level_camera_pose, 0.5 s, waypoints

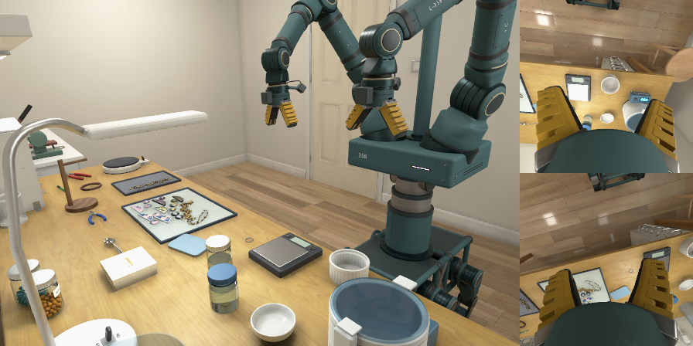R 58 197 1069, 6 100 -4, 56 -7 -83, 76. L 256 170 763, 0 100 0, 59 0 -81, 86. Camera 487, -1 32 95, 100 5 0
R515549517506600496556493417076 L564542441500600500559500419086

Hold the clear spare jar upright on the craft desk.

R505556498527589465507461408075 L553546436500600500503500400063
